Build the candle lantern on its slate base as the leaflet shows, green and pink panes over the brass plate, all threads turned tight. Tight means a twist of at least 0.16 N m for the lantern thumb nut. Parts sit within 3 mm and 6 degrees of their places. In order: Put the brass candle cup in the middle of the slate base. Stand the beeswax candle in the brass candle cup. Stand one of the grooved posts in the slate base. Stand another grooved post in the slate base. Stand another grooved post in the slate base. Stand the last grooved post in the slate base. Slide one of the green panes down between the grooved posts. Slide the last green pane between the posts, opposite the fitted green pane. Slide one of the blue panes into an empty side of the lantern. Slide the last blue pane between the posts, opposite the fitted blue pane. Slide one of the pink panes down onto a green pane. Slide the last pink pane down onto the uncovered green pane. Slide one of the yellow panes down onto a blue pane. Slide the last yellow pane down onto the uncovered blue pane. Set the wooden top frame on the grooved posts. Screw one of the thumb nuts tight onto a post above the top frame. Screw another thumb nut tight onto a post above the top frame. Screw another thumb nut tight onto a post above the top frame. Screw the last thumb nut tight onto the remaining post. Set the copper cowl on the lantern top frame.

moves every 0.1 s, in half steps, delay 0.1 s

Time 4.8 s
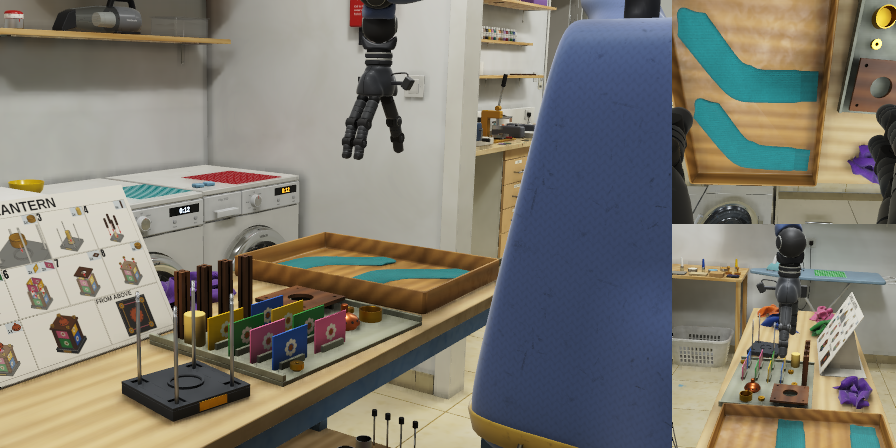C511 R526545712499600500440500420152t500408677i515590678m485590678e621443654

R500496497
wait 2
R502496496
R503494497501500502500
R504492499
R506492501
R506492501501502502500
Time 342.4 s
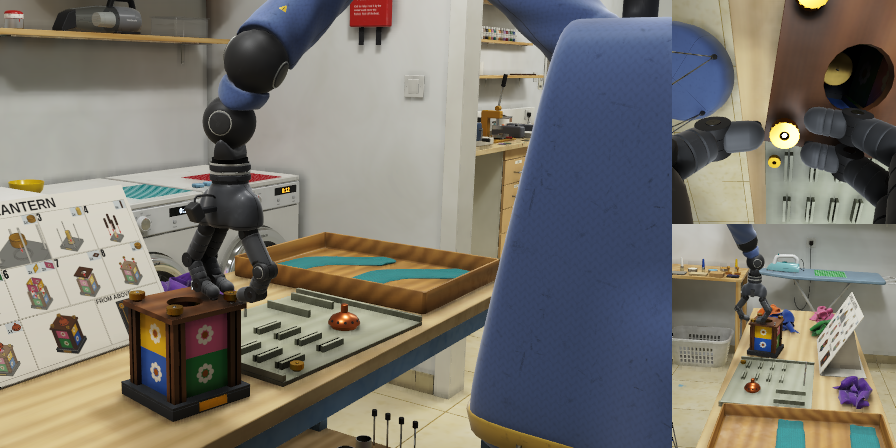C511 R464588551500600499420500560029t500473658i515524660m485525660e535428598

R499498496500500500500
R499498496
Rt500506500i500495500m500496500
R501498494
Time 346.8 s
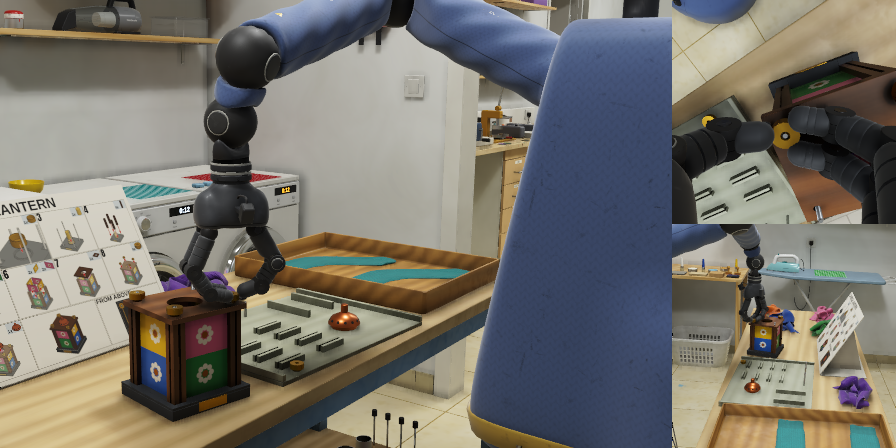C511 R464588551500600499403499474010t500481658i515512660m485514660e529469632

R499498498500540500500
hold
hold
R500498497500500500500
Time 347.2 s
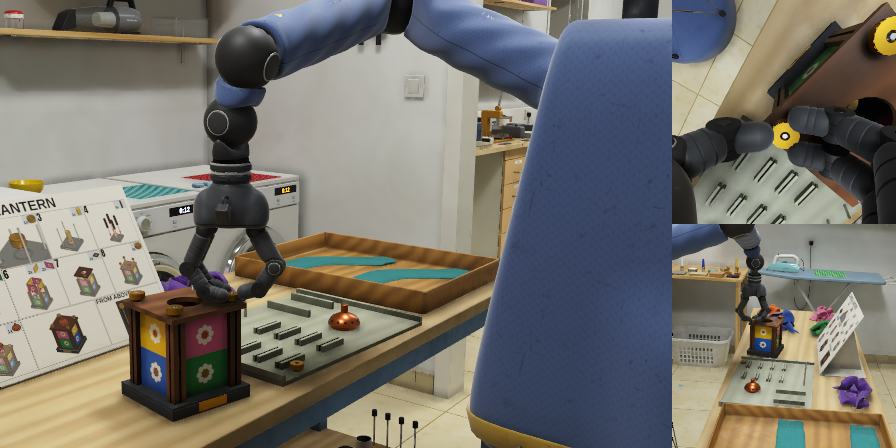C511 R464588551500600499401500510010t500481658i515512660m485514660e529472633

hold
hold
hold
hold
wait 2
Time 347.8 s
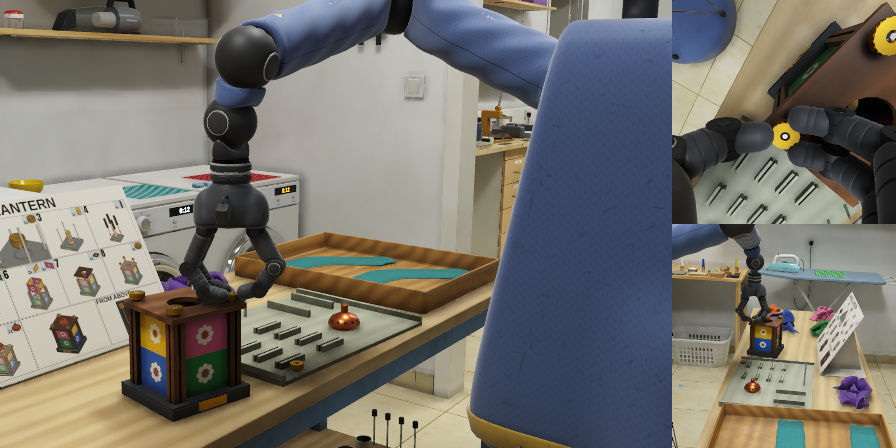C511 R464588551500600499401500510010t500481658i515512660m485514660e529472633

hold
Rm500495497
Rt500503499i500498498m500497498e503492497
R499498498500498500500t500499500i500501500m500500501e504482492
R499498498500496500500t500498500i500502500m500502500e505476491
R500498500500496500500t500497500i500503500m500503500e505476491
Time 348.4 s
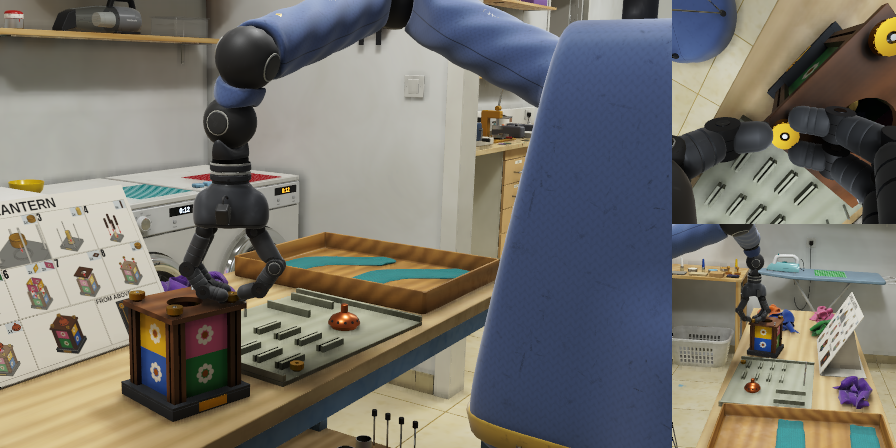C511 R464588551500600499400500509012t500479658i515513660m485515661e529469632

R500498500500492500500t500497500i500504500m500504500
R500498500500486500500t500492502i500512500m500509500
R499498498500468500500t500494500i500512500
R500498497500450500500t500498500i500507500
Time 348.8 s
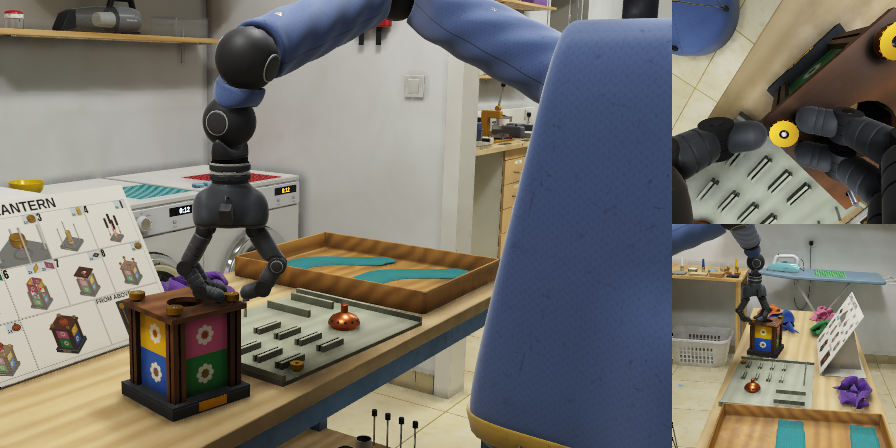C511 R463588552500600499400500501025t500473659i515521660m485521660e530466631

R500498497500428500500e504482492
R500496497500412503500t500502500
R500496497500406503500e506476488
R502498499500406500500
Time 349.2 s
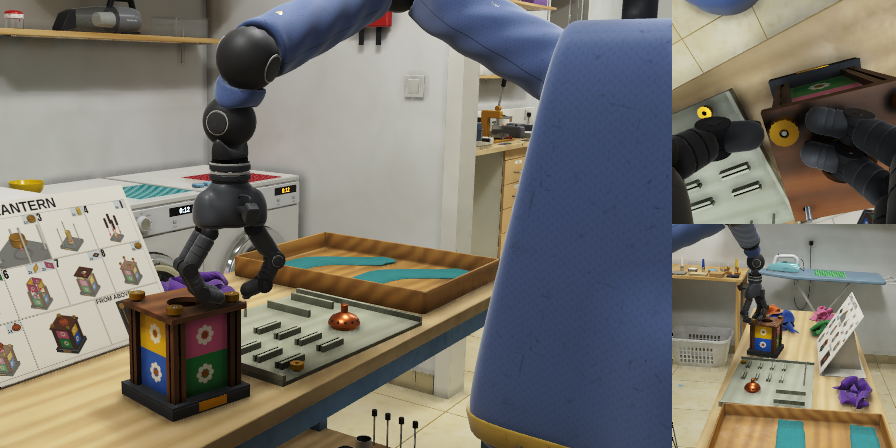C511 R463588552500600499410499456029t500473658i515525660m485525660e530462629

R499498498500406500500e499498498
R499500498500406500500
R499498498500404500500
R500498497500402500500e504478486
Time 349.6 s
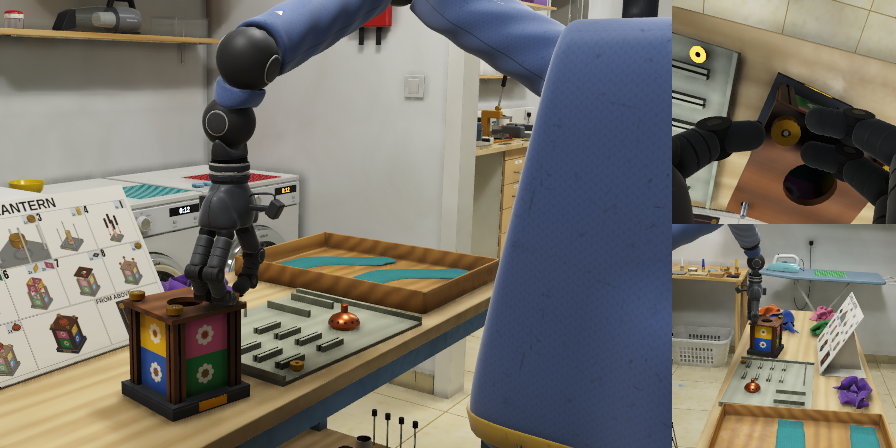C511 R463588552500600499466499406029t500474659i515525660m485525660e531460628

R499496496500400500500
R499496496498400501500e505474483
R499498498498398501500
R499498498500398503500
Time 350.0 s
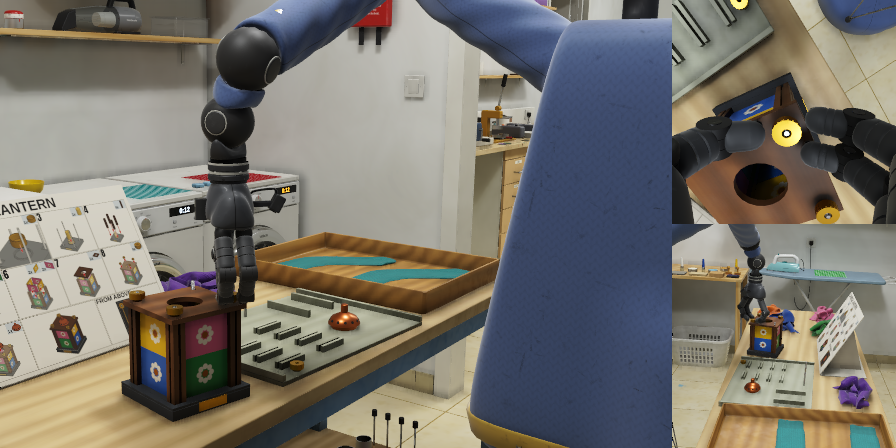C511 R463588552500600499528499404029t500474659i515525660m485525660e531454624

R500498497501396502500e502476480
R499498496500396500500e501470476
R501498494500396500500
R501498494498398501500e504476479
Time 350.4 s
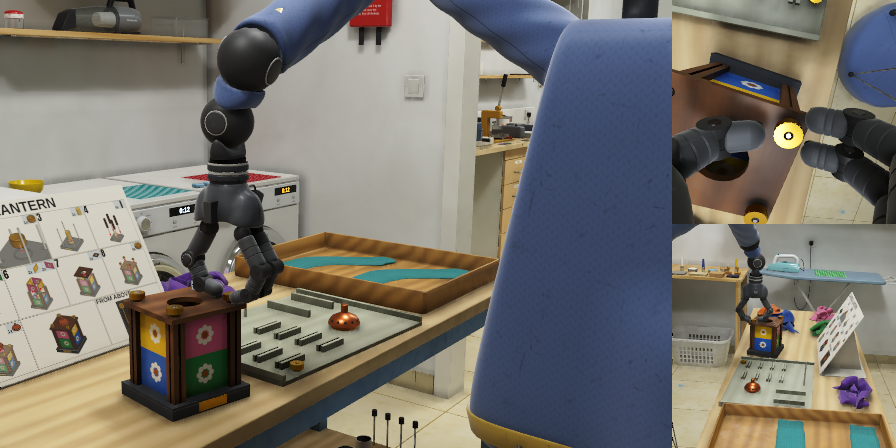C511 R463588552500600499590499457029t500474659i515525660m485525660e532448619

R500498497498398501500
R500496497498396501500
R502496496501396502500e503474475
R502498496501396502500e502470470
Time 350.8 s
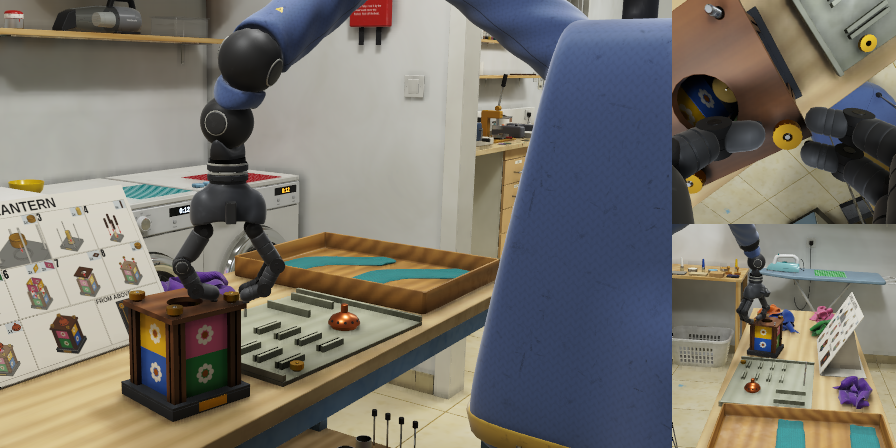C511 R463588551500600499595500530029t500474659i515525660m485525660e533443615

R501498494500398500500
R500498497498398501500e504474473
R502498499498396501500
R503496497498396501500
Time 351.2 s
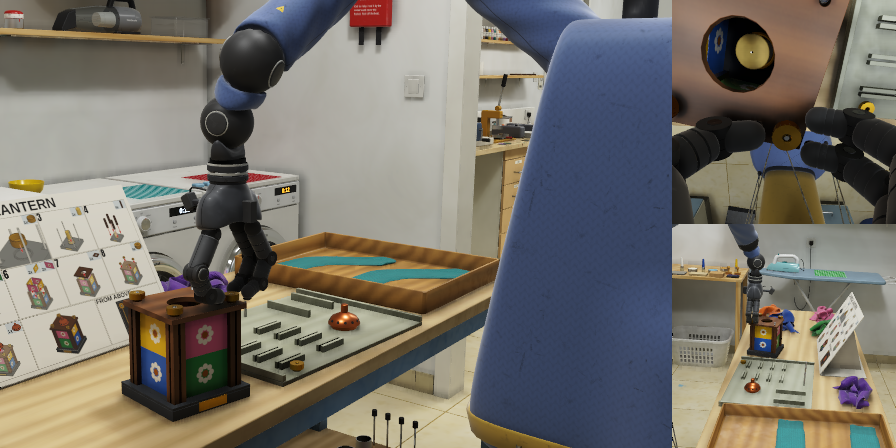C511 R463588551500600499550501586029t500474659i515525660m485525660e533437608

R503498495500396500500e502478470
R503498497500396500500
R503498497500398500500e502476468
R502496499498398501500
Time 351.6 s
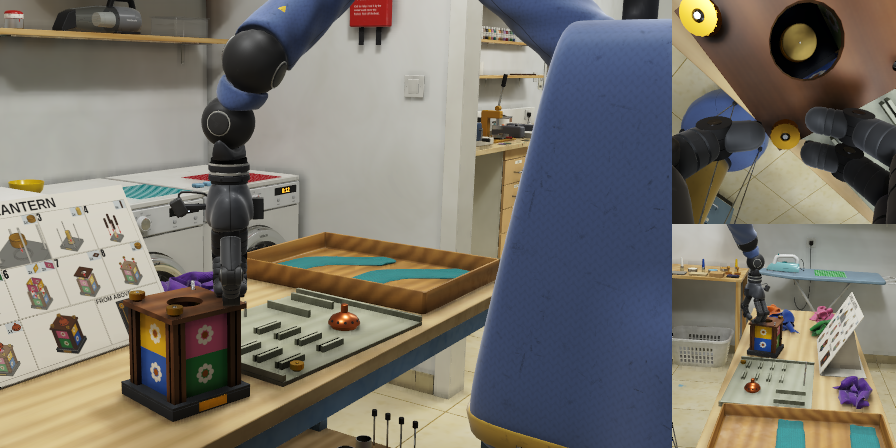C511 R463588551500600499477501597029t500474659i515525660m485525660e534431601

R500496497498398501500e501476466
R502498499498404501500
R500498497500438500500
R500498497500476500500
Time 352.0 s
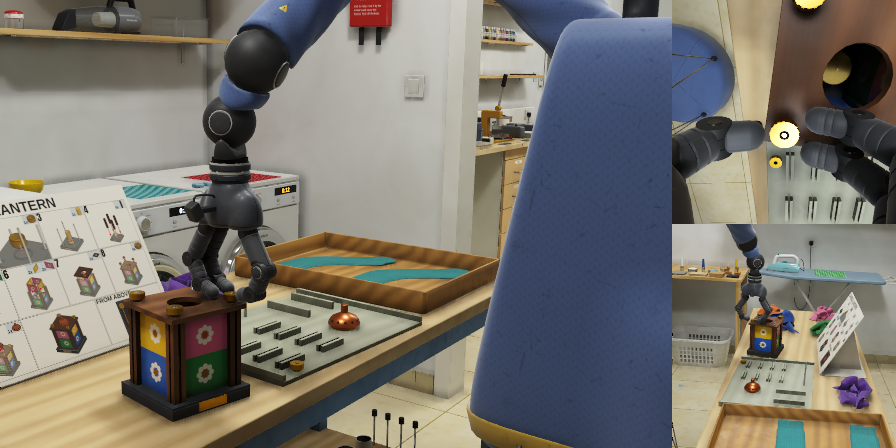C511 R463588551500600499424501565029t500474659i515525660m485525660e535425594

R499498498
hold
hold
hold
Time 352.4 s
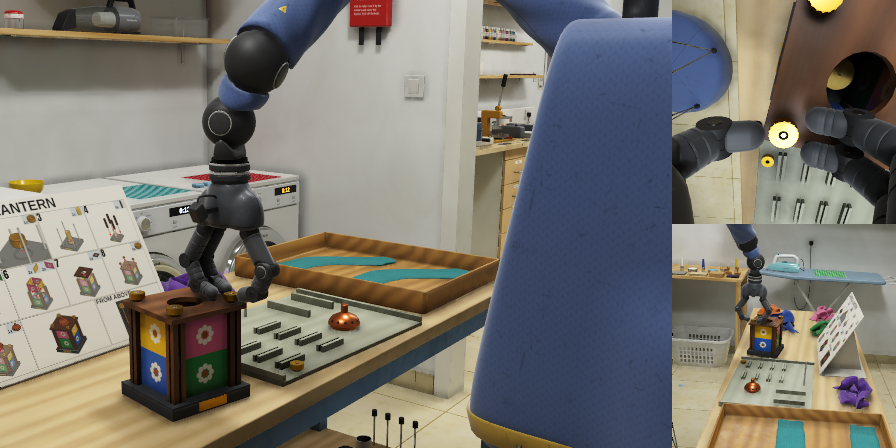C511 R463588551500600499418501557029t500474659i515525660m485525660e535425593

R502498496t500505500i500495500m500495500
R503498495
Ri500495500m500495500
R500496497500502500500t500503500i500495500m500495500
Ri500495500m500495500
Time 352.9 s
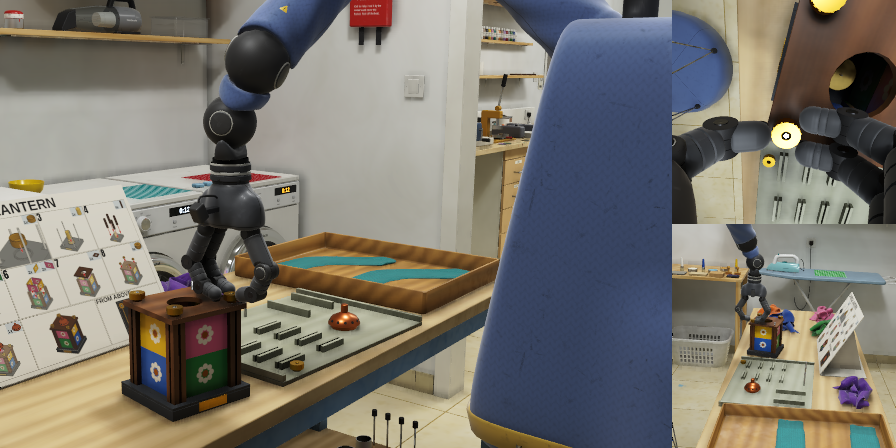C511 R464588551500600499418501557019t500478659i515520660m485520660e535425593

R500498497500502500500t500503500i500495500m500495500
R500498497500504500500t500498500i500495500m500495500
R500498497500508500500i500495500m500499500
R500498497500518500500t500502499i500499499m500499499
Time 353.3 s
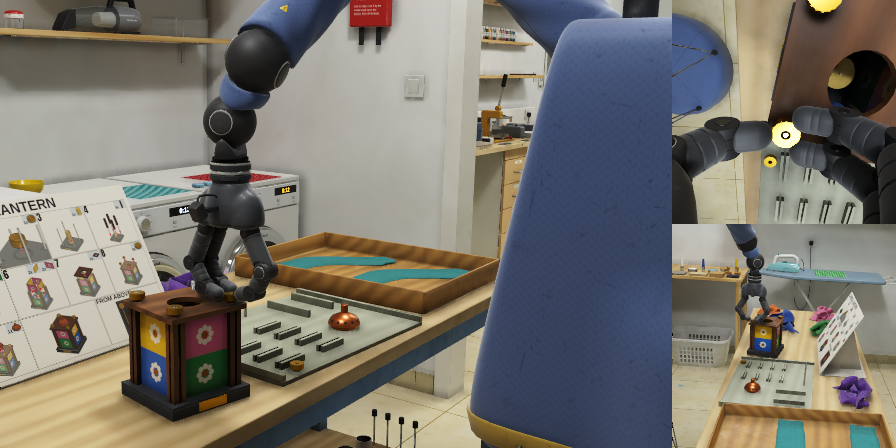C511 R464587551500600499419501559014t500479659i515515661m485515661e535425594

R502500496500532500500t500506498i500498498m500497498
R502498496502552499500t500508497i500496497m500494497e497514515
R500498497502570499500t500506497
R499498496503586500500t500506497i500495497m500494497
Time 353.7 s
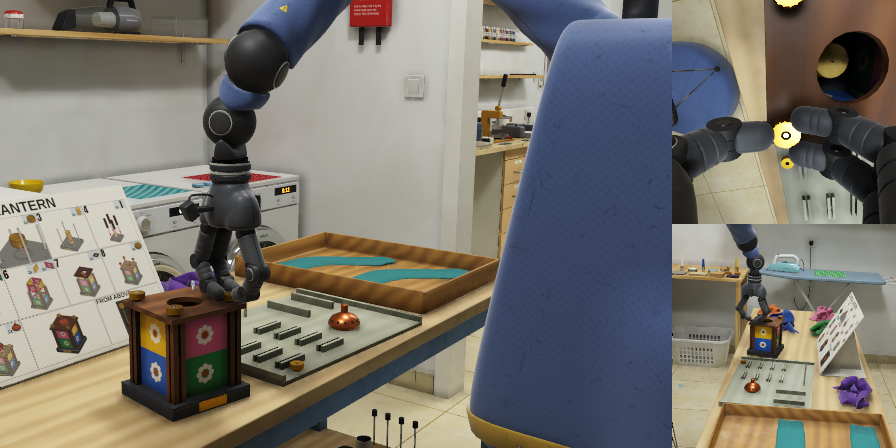C511 R464588551500600499440501580011t500481658i515514660m485515660e535427596

R499498496501596502500e494524533
R497498497500602500500t500507497i500493497m500493497
R499498498502602499500i500494497
R499498498502602499500e495530532
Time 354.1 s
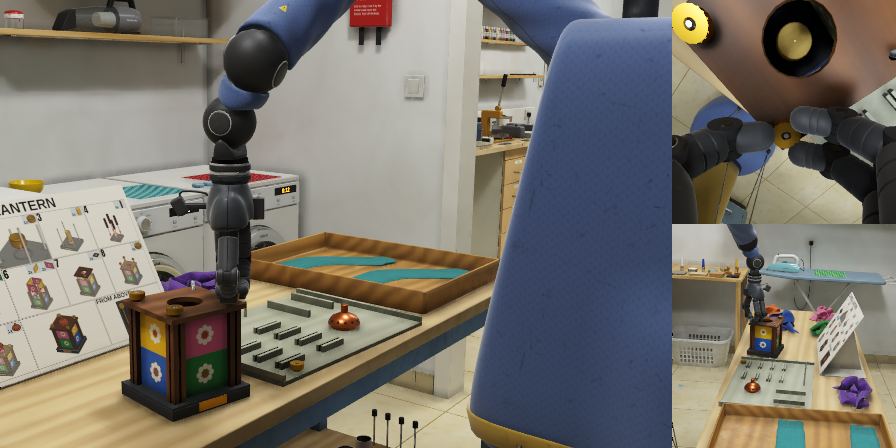C511 R463588551500600499505501600010t500481658i515513660m485514660e534431603

R499498498502602499500
R499498498500602500500e495530532
R499498498500602500500
R499498498502602499500
